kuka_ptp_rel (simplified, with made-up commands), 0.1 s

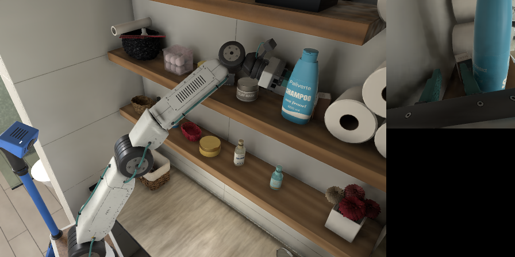R joints 12 27 30 127 -64 43, 904 -336 774, 50 -84 -22, -86 -51 0, 35. Camera 261 -733 1137, 44 67 -59, 83 -56 -2

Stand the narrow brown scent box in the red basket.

PTP_REL {A1 -1.16, A2 -0.59, A3 0.38, A4 -1.55, A5 -1.56, A6 0.94}
GRIP(39.0)
